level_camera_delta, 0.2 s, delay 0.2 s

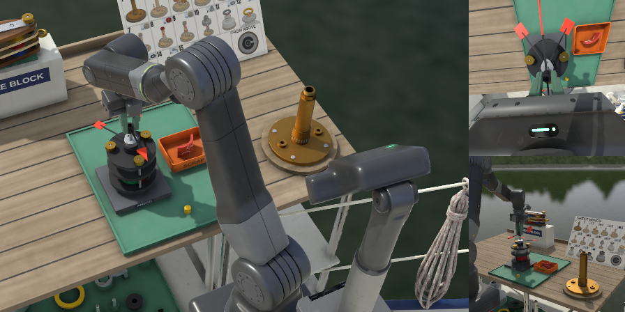R -157 1351 1242, 0 100 1, 89 0 45, 16. Base. Camera 1580, 5 76 65, 100 -6 0

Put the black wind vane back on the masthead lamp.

R500528501500500500484 B500500500
